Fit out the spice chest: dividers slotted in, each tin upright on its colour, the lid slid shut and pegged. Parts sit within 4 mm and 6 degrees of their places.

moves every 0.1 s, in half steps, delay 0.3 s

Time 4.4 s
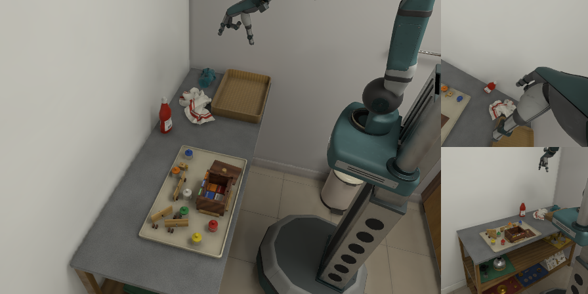C545 R525622510500600500411500546072t515488623i516605624m506543574e630554461

R500490500e500488500
hold
hold
hold
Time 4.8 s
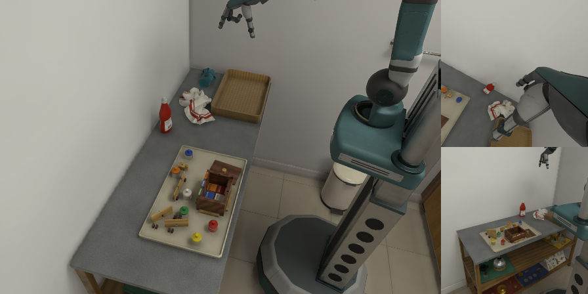C545 R525617510500600500411500546072t515488623i516605624m506543574e630546461

B500500502
B500500507
B500500514
B500500522
B500500529
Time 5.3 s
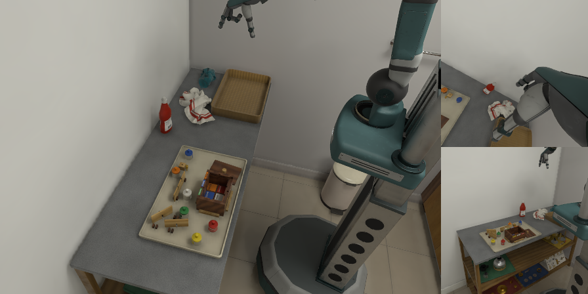C545 R525617509500600500411500545072t515488623i516605624m506543574e630546461

B500500535
B500500542
R500498498 B500500548
B500500554
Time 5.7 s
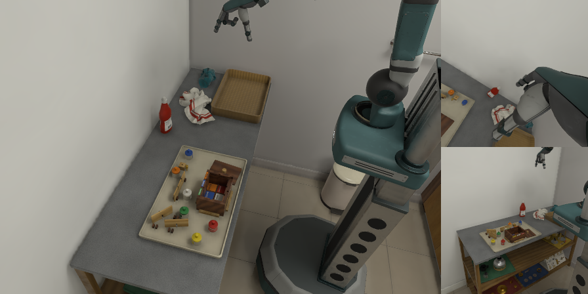C545 R521617500500600500408500539072t515488623i516605624m506543574e629546460

B500500559
R500500500 B500500565
B500500569
B500500573
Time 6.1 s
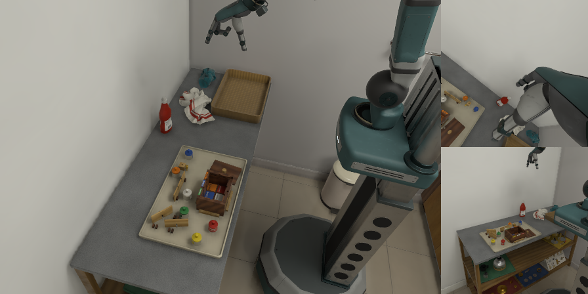C545 R515617481500600500403500525072t515488623i516605624m506543574e628546456

R500500498 B500500577
B500500580
B500500583
B500500585
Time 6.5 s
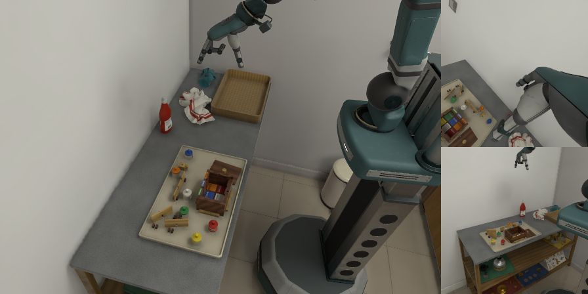C545 R512617452500600500400500505072t515488623i516605624m506543574e627546451

B500500586
B500500587
B500500588
B500500588
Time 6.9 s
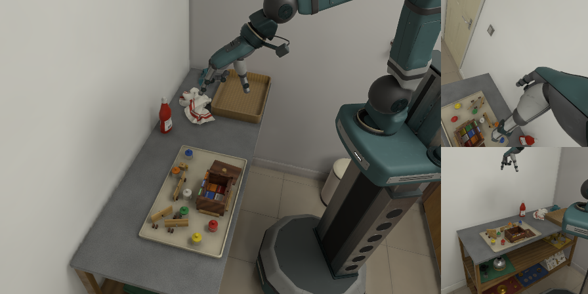C545 R515617417500600500402500481072t515488623i516605624m506543574e627546445

B500500587
B500500585
B500500582
B500500580
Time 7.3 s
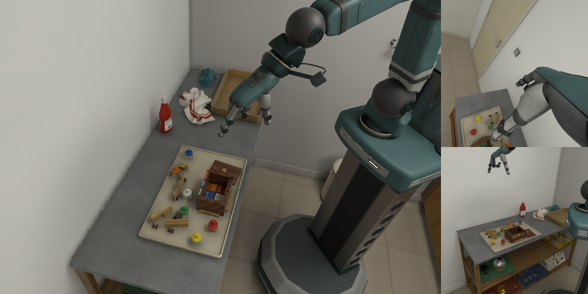C545 R528617384500600500410500456072t515488623i516605624m506543574e629546439

B500500577
B500500573
B500500568
B500500564
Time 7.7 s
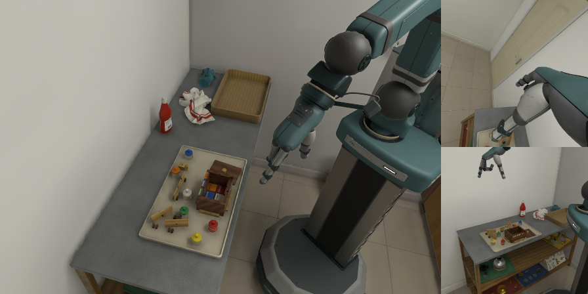C545 R547617356500600500423500436072t515488623i516605624m506543574e632546433

B500500559
R500500500 B500500553
B500500547
B500500541
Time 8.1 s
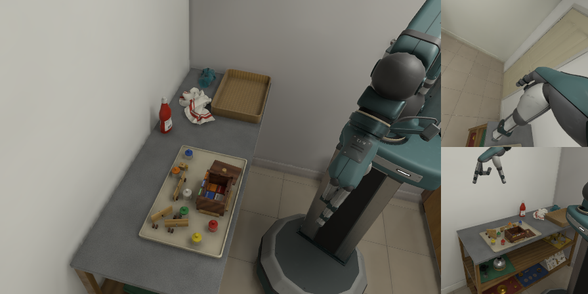C545 R567617337500600500437500422072t515488623i516605624m506543574e636546430

R498500500 B500500534
B500500527
B500500520
B500500513
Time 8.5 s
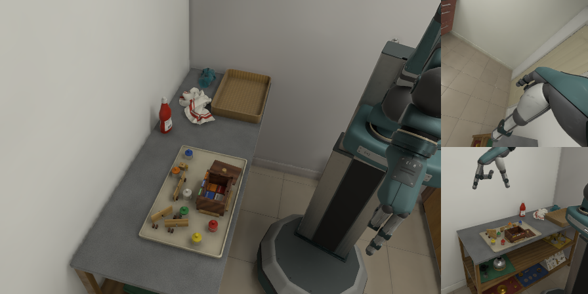C545 R583617327500600500448500415072t515488623i516605624m506543574e639546427

R498500502 B500500506
B506500495
B519500478
B534499459
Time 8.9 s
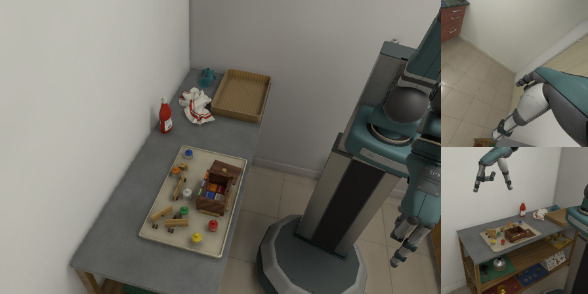C545 R589617323500600500452500412072t515488623i516605624m506543574e640546426

R493504491 B547498444
B555497435
B558496432
R498500502 B555496435
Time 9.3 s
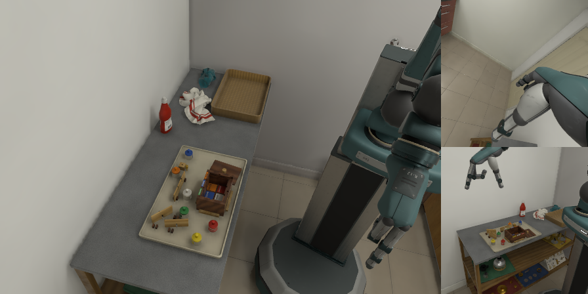C545 R575617321500600500446500416072t515488623i516605624m506543574e636546421

B549497444
B538498458
R504498502 B523499475
hold
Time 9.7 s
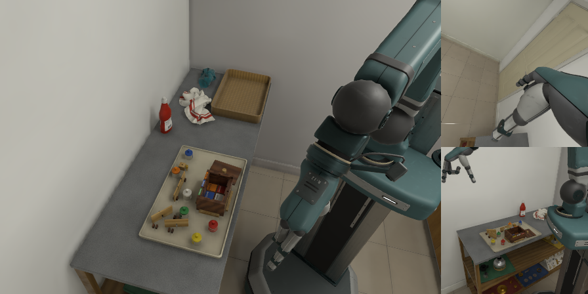C545 R538617318500600500430500428072t515488623i516605624m506543574e618546406

R508496505
hold
R500500500
hold
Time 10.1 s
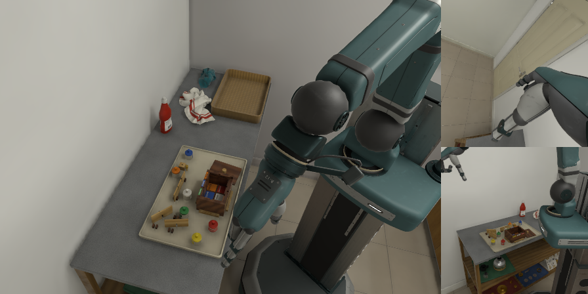C545 R525617318500600500426500433072t515488623i516605624m506543574e608546399

hold
hold
R491510507500502500500t500509501i500486501
R479522517500506500500t500512501i500483501
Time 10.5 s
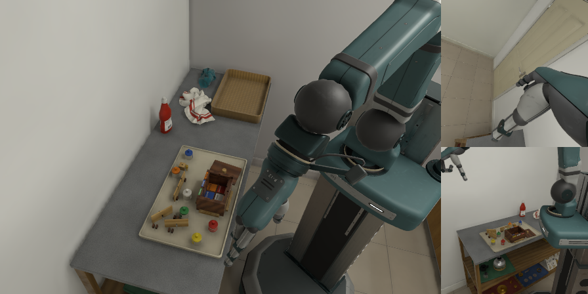C545 R526617319500600500426500433072t515488623i516605624m506543574e608546400

R464544531500510500500t500514501i500485501
R448562548500514500500t500512500i500487500
R433580565500518500500t500513500i500487500
R424592579502522502500t500513500i500488500
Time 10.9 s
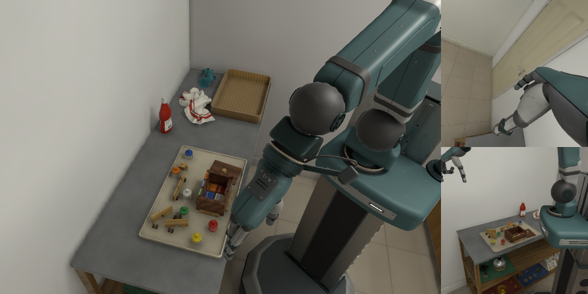C545 R523620321500600500424500435055t515497624i516591625m506543574e608546399

R426598587502522502500t500512500i500488500
R427598593502524502500t500511500i500488500
R431598597500524502500t500509500i500488500
R434598602502524502500t500509500i500495500
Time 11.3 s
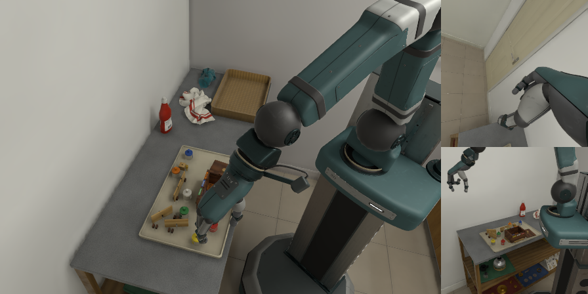C545 R510637334500600500416500446033t515512624i516577625m506543574e601547396

R438598606502524502500t500510500i500495500
R442600610502524502500t500501499i500497499
R448600613502524502500t501510497i502485496m500500498
R454598615502524500500t500502500i500498500m500500501
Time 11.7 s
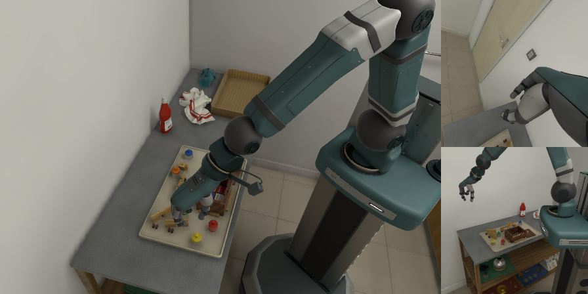C545 R496658353500600501408500461017t515523624i516566625m506543574e588551394

R457598617502524500500t501514497i501489497m500500499
R461598620502524502500t499499501i498507502m500500501
R469598622502524502500t500503500i500498500
R475598625502524502500t499496502i499508502
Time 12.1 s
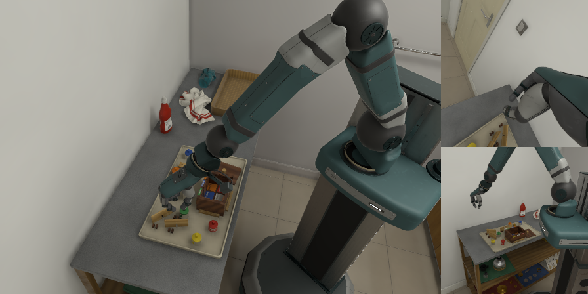C545 R486679375500600502403501477005t516530623i517557624m506543574e572558396

R479598625502524502500
R485598625502522500500
R491598628502522500500
R495598628502524502500
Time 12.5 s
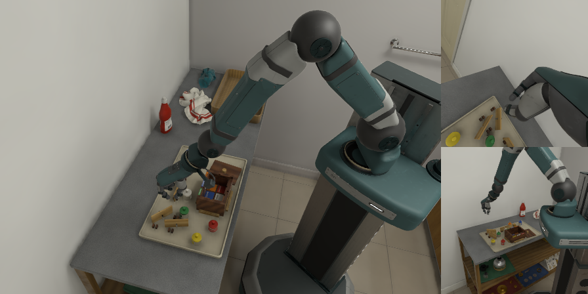C545 R480699400500600502400500494005t515532624i516559625m506543574e556570404

R503598629502524502500
R507598627502522500500
R512588615502520500500
R513574597502518502500
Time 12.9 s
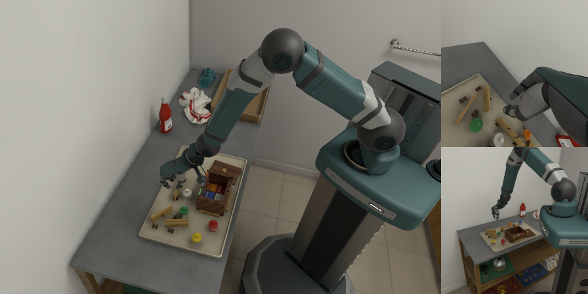C545 R478720425501600503401500511007t515531624i516563625m506543574e545585416

R513552571502514502500
R509532545
R504514522502504500500
hold
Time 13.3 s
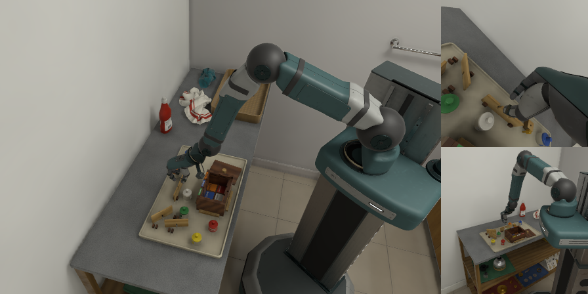C545 R480737446501600504403500525007t515531624i516563625m506543574e539601430

R500498502500500500500
hold
R500500500
R498510500
